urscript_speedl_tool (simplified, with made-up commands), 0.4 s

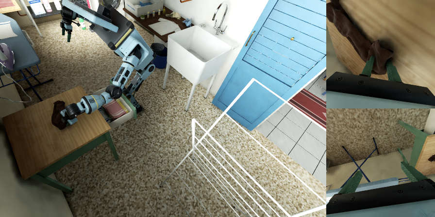R -761 844 1315, -32 91 -26, 63 0 -78, 110. L -604 1069 601, -54 84 4, 68 47 -56, 35. Base. Camera 1806, 8 81 59, 100 -10 0

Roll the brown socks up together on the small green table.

right: speedl(in_tool([0.000, 0.000, 0.000, 0.00, 0.00, 0.00]), a=5)
right: rq_move(0)
left: speedl(in_tool([0.003, -0.004, 0.010, 0.00, 0.00, 0.00]), a=5)
left: rq_move(194)
set_base([0.000, 0.000, 0.000])
